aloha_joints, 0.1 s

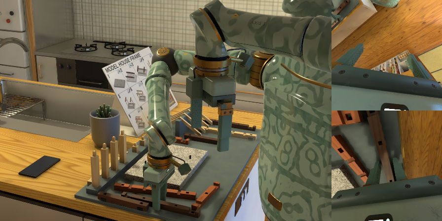R joints 95 46 -121 116 97 -75 137, 381 -218 28, 0 -1 -100, 69 72 0, 31. L joints 137 29 -107 100 162 -109 100, 398 117 379, 0 0 -100, 0 100 0, 110. Torso joints 426. Base. Camera 771 872 732, -33 -88 -34, -94 35 1
[2.388, 0.506, -1.874, 1.751, 2.835, -1.899, 1.749, 1.00, 1.657, 0.809, -2.108, 2.024, 1.699, -1.302, 2.395, 0.28, 0.426, 0.000, 0.000, 0.000]

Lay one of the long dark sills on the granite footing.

[2.388, 0.506, -1.874, 1.751, 2.835, -1.899, 1.749, 1.00, 1.659, 0.810, -2.108, 2.027, 1.700, -1.304, 2.397, 0.00, 0.426, 0.000, 0.000, 0.001]
